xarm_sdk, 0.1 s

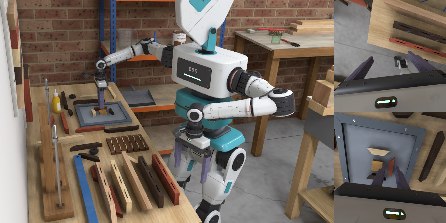R 195 -661 46, 0 0 -100, -41 -91 -1, 34. L 400 250 138, 0 0 -100, 0 -100 0, 128. Base. Camera 1347 1035 957, -65 -64 -42, -72 69 6
right.set_servo_cartesian([194.6, -660.9, 46.4, -179.7, -0.1, -23.9])
right.set_gripper_position(229)
left.set_servo_cartesian([399.7, 250.2, 138.0, 180.0, 0.0, 0.1])
left.set_gripper_position(850)
base.move(0.0, 0.0, 0.0)

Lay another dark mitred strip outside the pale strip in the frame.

right.set_servo_cartesian([202.3, -649.8, 74.4, -179.7, -0.1, -24.9])
